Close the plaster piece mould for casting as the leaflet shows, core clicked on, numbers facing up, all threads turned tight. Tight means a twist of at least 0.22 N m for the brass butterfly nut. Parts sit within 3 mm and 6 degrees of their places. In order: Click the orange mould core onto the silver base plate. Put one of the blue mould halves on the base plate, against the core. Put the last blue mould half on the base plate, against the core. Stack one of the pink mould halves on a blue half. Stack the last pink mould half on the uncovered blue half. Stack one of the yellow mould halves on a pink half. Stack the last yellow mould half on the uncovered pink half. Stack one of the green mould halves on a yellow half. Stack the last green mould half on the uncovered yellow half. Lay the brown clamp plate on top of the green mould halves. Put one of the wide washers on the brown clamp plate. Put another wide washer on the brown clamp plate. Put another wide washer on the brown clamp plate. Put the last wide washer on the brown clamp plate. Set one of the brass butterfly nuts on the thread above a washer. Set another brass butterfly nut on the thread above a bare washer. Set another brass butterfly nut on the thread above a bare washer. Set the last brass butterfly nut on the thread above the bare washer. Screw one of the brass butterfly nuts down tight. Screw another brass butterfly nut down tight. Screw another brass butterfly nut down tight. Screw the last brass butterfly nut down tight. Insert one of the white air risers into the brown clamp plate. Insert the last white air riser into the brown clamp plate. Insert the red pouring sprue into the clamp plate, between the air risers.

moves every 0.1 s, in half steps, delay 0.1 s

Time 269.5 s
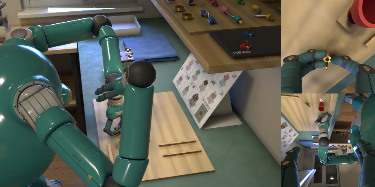C531 R486637480474564573406500467126t500425646i512574647m488574647e488664403 L477715531500600499433500426006t500513629i512490630m488490631e459626598

L497470517500492500500
L495462534500486500500
L494460559500478500500
L490462579501472502500
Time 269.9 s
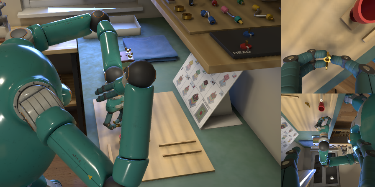C531 R486637480474564573406500467126t500425646i512574647m488574647e488664403 L476708537501600499439500420006t500513629i512490630m488490631e454621606

L488468589501466502500
L487472596500464500500e434472573
L485474601500462500500e426472570
L487474600501462502500e423476565
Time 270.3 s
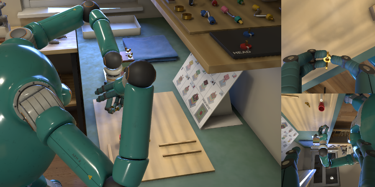C531 R486637480474564573406500467126t500425646i512574647m488574647e488664403 L474701557501600499462500407006t500513629i512490630m488490631e439615622

L487474600501462502500e423484556
L487474600501462502500e416484555
L487474600501462502500e419486544
L487474600502462499500t500496499i500504498m500505497e421488535
